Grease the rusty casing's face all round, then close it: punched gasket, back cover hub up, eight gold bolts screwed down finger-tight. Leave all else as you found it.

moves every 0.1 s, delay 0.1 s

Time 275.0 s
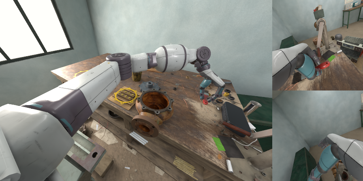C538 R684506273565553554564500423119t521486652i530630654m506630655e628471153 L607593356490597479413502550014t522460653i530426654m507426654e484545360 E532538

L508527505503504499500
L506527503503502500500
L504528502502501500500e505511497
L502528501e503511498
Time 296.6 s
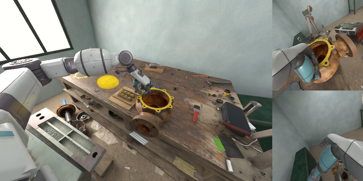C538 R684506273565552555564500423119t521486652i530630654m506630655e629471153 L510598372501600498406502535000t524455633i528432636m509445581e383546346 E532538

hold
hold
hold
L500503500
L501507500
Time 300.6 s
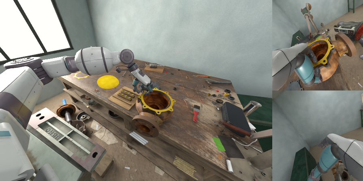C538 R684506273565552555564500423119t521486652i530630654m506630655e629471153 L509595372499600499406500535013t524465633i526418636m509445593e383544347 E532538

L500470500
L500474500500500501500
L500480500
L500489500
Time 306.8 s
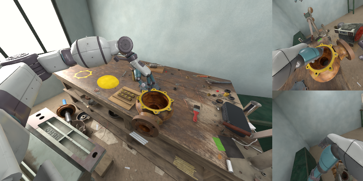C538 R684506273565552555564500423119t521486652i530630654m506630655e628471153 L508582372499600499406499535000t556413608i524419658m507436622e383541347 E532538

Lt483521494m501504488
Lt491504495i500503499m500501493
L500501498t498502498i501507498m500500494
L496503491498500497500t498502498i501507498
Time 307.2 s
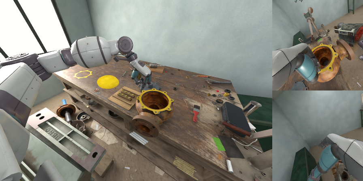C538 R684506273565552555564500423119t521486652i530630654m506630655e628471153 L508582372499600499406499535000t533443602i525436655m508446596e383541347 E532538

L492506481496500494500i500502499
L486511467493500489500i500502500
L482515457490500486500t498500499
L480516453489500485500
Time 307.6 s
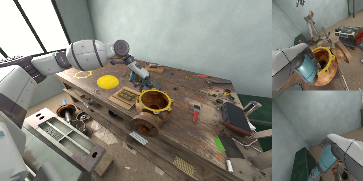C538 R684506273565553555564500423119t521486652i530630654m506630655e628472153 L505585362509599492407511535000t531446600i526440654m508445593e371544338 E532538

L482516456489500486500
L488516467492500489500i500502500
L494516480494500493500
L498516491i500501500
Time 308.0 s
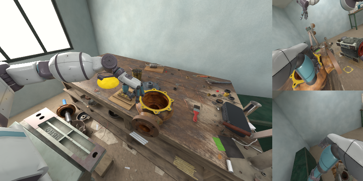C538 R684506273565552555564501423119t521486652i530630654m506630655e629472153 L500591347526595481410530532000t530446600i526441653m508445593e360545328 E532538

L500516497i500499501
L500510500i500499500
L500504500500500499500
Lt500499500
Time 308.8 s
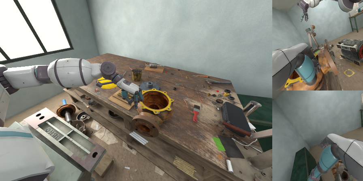C538 R684506273565552555564500423119t521486652i530630654m506630655e629471153 L499596345528594479411533531000t530446600i526440654m508445593e360545327 E532538

L504500500e504496504
L504500500e503498503
L504500500i499499500
L504500501
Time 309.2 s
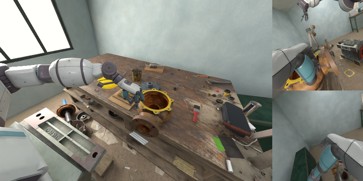C538 R684507273565552554564500423119t521486652i530630654m506630655e629471153 L501597345528594479411533531000t530446600i526441653m508445593e361545329 E532538

L503500501
L503500501
L504500500
L504500500
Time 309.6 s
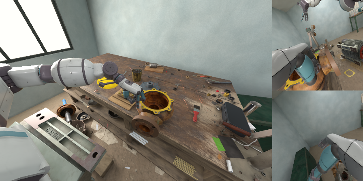C538 R684507273565552555564500423119t521486652i530630654m506630655e629471153 L502597346528594479411533531000t530446600i526441653m508445593e362546330 E532538

L504500500
L504500501
L504500500
L502500500
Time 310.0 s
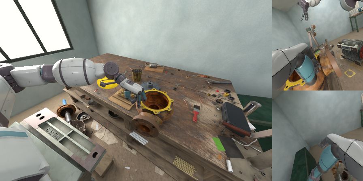C538 R684507273565552555564500423119t521486652i530630654m506630655e629471153 L504597346528594479411533531000t530446600i526441653m508445593e363546331 E532538

hold
hold
L496499500
L493498500
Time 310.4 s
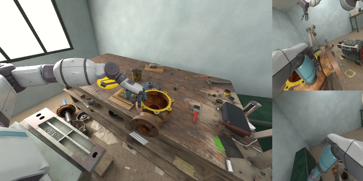C538 R684507273565552555564500423119t521486652i530630654m506630655e629471153 L504597346528594479411533531000t530446600i526441653m508445593e363546331 E532538

L492495499
L493492499
L496484499
L498477500
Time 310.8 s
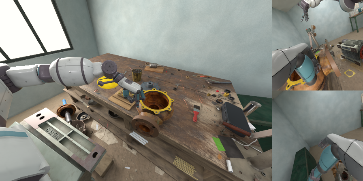C538 R684507273565552555564500423119t521486652i530630654m506630655e629471153 L501593345528594479411533531000t530446600i526441653m508445593e361545329 E532538

L500472500
L500472500
L501475500
L500480500
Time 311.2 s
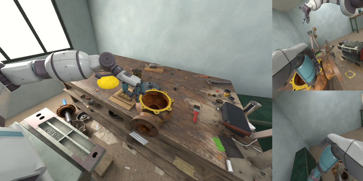C538 R684507273565552555564500423119t521486652i530630654m506630655e629471153 L501582345528594480411533531000t530446600i526441653m508445593e360543329 E532538

L500489500
L500496501
hold
hold
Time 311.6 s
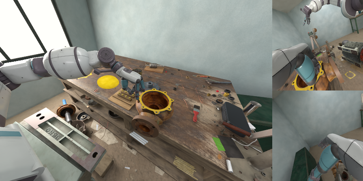C538 R684507273565552555564500423119t521486652i530630654m506630655e629471153 L501579345528594479411533531000t530446600i526441653m508445593e361543329 E532538

hold
L507505495500501500500
L516511490500502500500
L527518484500503500500
L535523481500504500500e525507523
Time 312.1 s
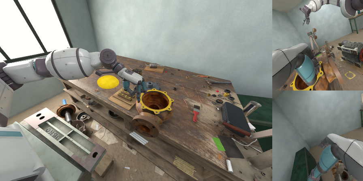C538 R684507273565552555564500423119t521486652i530630654m506630655e629471153 L505582343527594479412533533000t530446600i526441653m508445593e365545333 E532538

L536524479500504500500
L532522481500503500500
L521520487500502500500
L511517493
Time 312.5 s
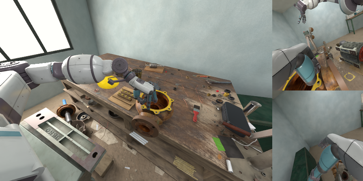C538 R684507273565553554564500423119t521486652i530630654m506630655e628471153 L519592335525594477413533537000t530446600i526441653m508445593e375548341 E532538

L504515498
L502514499
L501509500
L500504500
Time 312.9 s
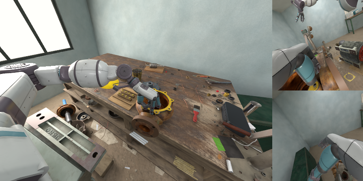C538 R684507273565552555564500423119t521486652i530630654m506630655e629471153 L521598334526594477413533538000t530446600i526441653m508445593e376550342 E532538

hold
hold
hold
L501500500
L503500501
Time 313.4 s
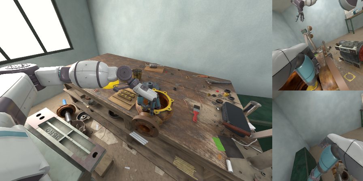C538 R684507273565552555564500423119t521486652i530630654m506630655e629471153 L521598334526594477413533537000t530446600i526441653m508445593e376550342 E532538

L504500501
L504500502
L504500502
L504500502
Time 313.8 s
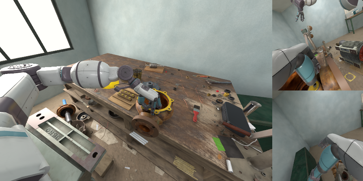C538 R684507273565552555564500423119t521486652i530630654m506630655e629471153 L523598335526594477413533538000t530446600i526441653m508445593e378551343 E532538

L504500501
L504500501
L503500501
hold
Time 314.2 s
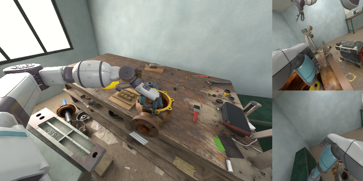C538 R684507273565552555564500423119t521486652i530630654m506630655e629471153 L524598335526594477413533537000t529446600i526441653m508445593e379551344 E532538

hold
L500500500i500498501
hold
hold
Li500499500
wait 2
L497499499i499499500
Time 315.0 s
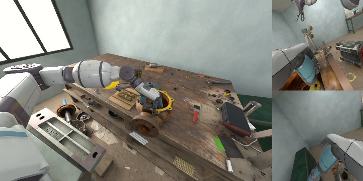C538 R684507273565552555564500423119t521486652i530630654m506630655e629471153 L524598335526594477413533537000t530446600i526440654m508445593e379551344 E532538

L493496498i499498501
L494489499i499499500
L499482502
L513484512i500501500
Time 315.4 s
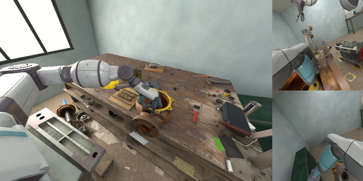C538 R684507273565552555564500423119t521486652i530630654m506630655e629471153 L522595335526594477413533537000t530445600i526440654m508445593e378550343 E532538

L525492522i500501500
L532499528e532505520
L530502526e531503518
L521507518
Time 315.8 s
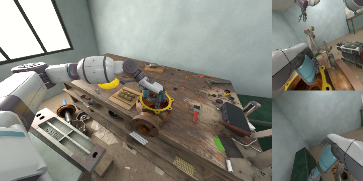C538 R684507273565552554564500423119t521486652i530630654m506630655e628471153 L532592343526594477413533538000t530445600i526440654m508445593e389551350 E532538

L511512508i500501500
L503513501
L500513499
L500509499
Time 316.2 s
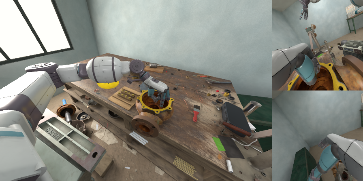C538 R684506273565552555564500423119t521486652i530630654m506630655e629471153 L536596347525594477413533538000t530445600i526440654m508445593e392554351 E532538

hold
hold
hold
hold
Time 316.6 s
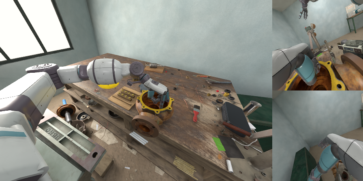C538 R684506273565552555564500423119t521486652i530630654m506630655e628471153 L536598346526594477413533538000t530446600i526440654m508445593e392554351 E532538

L500500499
L501500498
L501500497
L501500496
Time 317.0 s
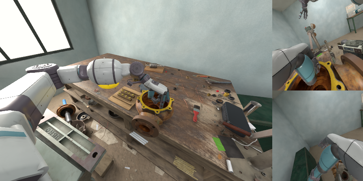C538 R684506273565552555564500423119t521486652i530630654m506630655e629471153 L536598346526594477413533537000t530446600i526440654m508445593e392554351 E532538

L501500496
L501500496
L501500496
L500500500
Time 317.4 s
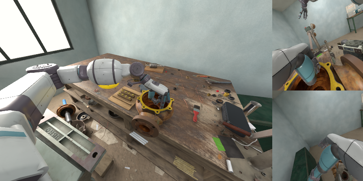C538 R684506273565552555564500423119t521486652i530630654m506630655e629471153 L537598345526594477413533537000t530446600i526441653m508445593e392554351 E532538

hold
hold
hold
hold
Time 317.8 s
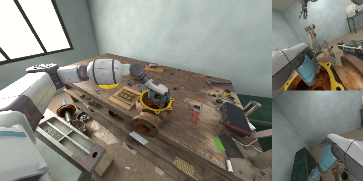C538 R684506273565552555564500423119t521486652i530630654m506630655e629471153 L537598345526594477413533537000t530446600i526441654m508445593e392554351 E532538

hold
hold
L500500499
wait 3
L499498502
L498495506
L496486510
L493480514
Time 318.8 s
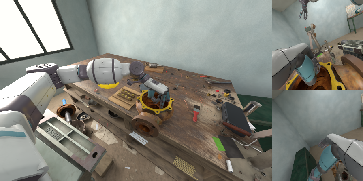C538 R684506273565552555564500423119t521486652i530630654m506630655e629471153 L536596347526594477413533538000t530446600i526440654m508445593e392554351 E532538

L485485527
L477494540e490497495
L472501548e491499495
L471501550e493498496
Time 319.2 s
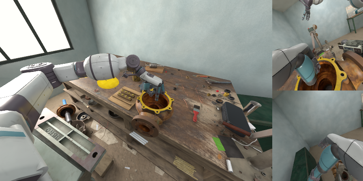C538 R684506273565552555564500423119t521486652i530630654m506630655e629471153 L528592361526594477414533538000t530446600i526440654m508445593e388552349 E532538

L471501550e496499498
L472501550e498499499
L473501548e503500502
L475501544e505500503
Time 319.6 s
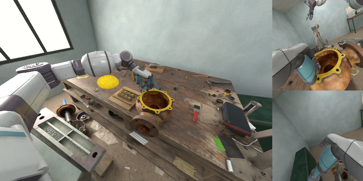C538 R684506273565552555564500423119t521486652i530630654m506630655e628471153 L516592381527594477414534537000t530446600i526440654m508445593e387552349 E532538

L481507532e504502502
L489512520
L496515508
L499515501
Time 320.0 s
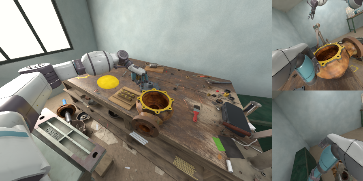C538 R684507273565552555564500423119t521486652i530630654m506630655e629471153 L510596390527594477414534537000t530446600i526440654m508445593e388554349 E532538

L501510499
L500504499
hold
hold
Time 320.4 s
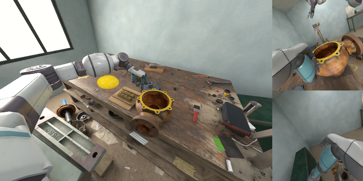C538 R684507273565552555564500423119t521486652i530630654m506630655e629471153 L510598390526594477413533538000t530446600i526440654m508445593e388555349 E532538

hold
L501500499
L502500498
L502500497
L501500496
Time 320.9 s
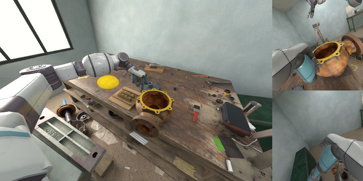C538 R684507273565552555564500423119t521486652i530630654m506630655e629471153 L511598389526594477413533538000t530446600i526440654m508445593e388555349 E532538

L501500496
L502500496
L502500497
L500500500
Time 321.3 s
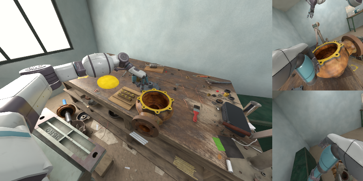C538 R684507273565552555564500423119t521486652i530630654m506630655e629471153 L511598388526594478413533537000t530446600i526441653m508445593e388555349 E532538

hold
hold
hold
hold
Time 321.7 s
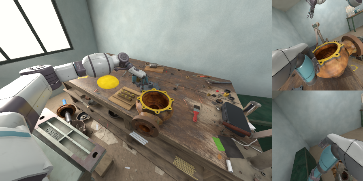C538 R684507273565552555564500423119t521486652i530630654m506630655e629471153 L511598388526594477413533538000t530446600i526441654m508445593e388555349 E532538

hold
L499499501
L499499502
L499497502
L499497502
L500497501
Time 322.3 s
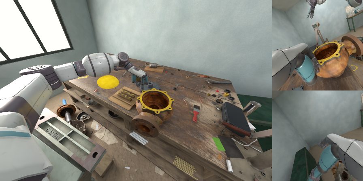C538 R684507273565552555564500423119t521486652i530630654m506630655e629471153 L511597389526594477413533538000t530446600i526440654m508445593e388555349 E532538

hold
hold
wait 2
L500500498
L501500497
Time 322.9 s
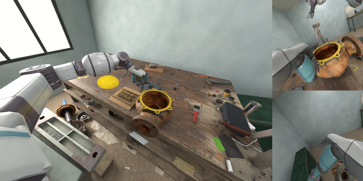C538 R684507273565552555564500423119t521486652i530630654m506630655e629471153 L511597389526594477413533538000t530446600i526440654m508445593e388555349 E532538

L501500497
L501500498
hold
hold
L500500500
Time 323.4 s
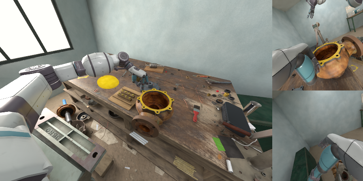C538 R684507273565552555564500423119t521486652i530630654m506630655e629471153 L511597388526594477413533538000t530446600i526441654m508445593e387555349 E532538

L499499502
L499498502
L499497501
L500497501
hold
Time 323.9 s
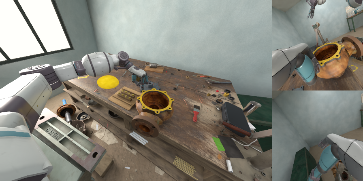C538 R684507273565552555564500423119t521486652i530630654m506630655e629471153 L511596389526594477413533538000t530446600i526441654m508445593e388554349 E532538

L500500500
hold
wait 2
L501500499
L501500498
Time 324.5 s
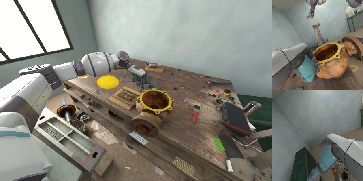C538 R684507273565552555564500423119t521486652i530630654m506630655e629471153 L511596389526594477413533538000t530446600i526441654m508445593e388554349 E532538

L501500497
L501500497
L500500500
hold
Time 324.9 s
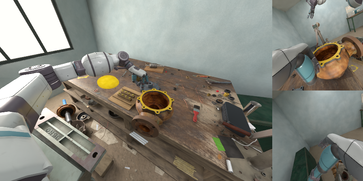C538 R684507273565552555564500423119t521486652i530630654m506630655e629471153 L511596388526594477413533538000t530446600i526441654m508445593e387554349 E532538

hold
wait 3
L500500501
L498499505
L496496509
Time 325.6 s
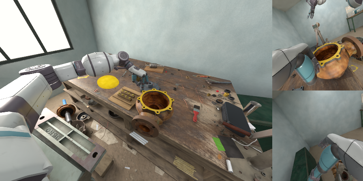C538 R684507273565552555564500423119t521486652i530630654m506630655e629471153 L511596389526594477413533538000t530446600i526440654m508445593e388555349 E532538

L494488514
L493479516
L492470519
L491466520
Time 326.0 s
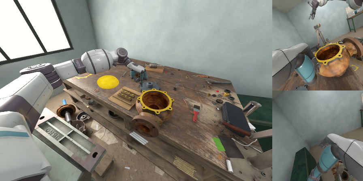C538 R684507273565552555564500423119t521486652i530630654m506630655e629471153 L508588395526594477414534538000t530446600i526440654m508445593e389553350 E532538

L492469519e508488506
L494478514500500501500
L497488507
hold
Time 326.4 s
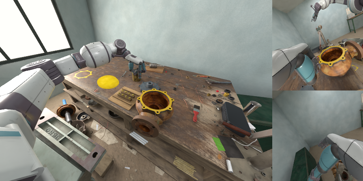C538 R684507273565552554564500423119t521486652i530630654m506630655e629471153 L505578401526594477414533538000t530446600i526440654m508445593e391549351 E532538

L500500500
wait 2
Lt500499502i500496501
Lt499501519i498480505m500499514
Lt496520545i498462505m498482541
Lt492554551i501442501m497455556
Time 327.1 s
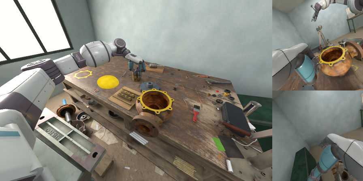C538 R684507273565552555564500423119t521486652i530630654m506630655e629471153 L505578401526594477413533538000t529446611i525431656m508446602e392549351 E532538

Lt494561533i504447496m498429544
Lt497546509i506464495m500450522
Lt499523497i504483496m501471503
Lm500487499
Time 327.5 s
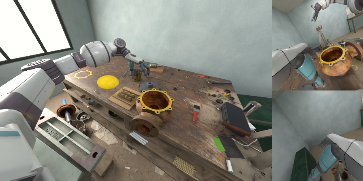C538 R684507273565552555564500423119t521486652i530630654m506630655e629471153 L505578401526594477413533538109t522507654i529374655m506380656e392549351 E532538

hold
hold
hold
B501501503
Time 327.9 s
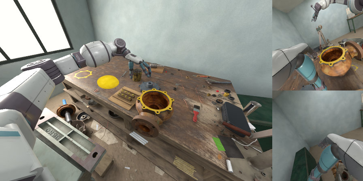C538 R684507273565552555564500423119t521486652i530630654m506630655e629471153 L505578401526594477413533538119t521513652i530371654m506370654e392549351 E532538

B506503512
B513505526
B520508541
B525512553
